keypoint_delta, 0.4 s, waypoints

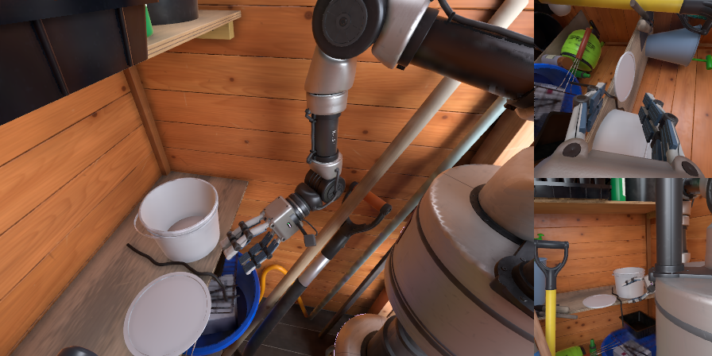R -63 480 299, -77 41 -48, -43 -90 -8, 70. Camera 551, 0 65 76, 100 0 0

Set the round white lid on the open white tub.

R499590415432440534487423546
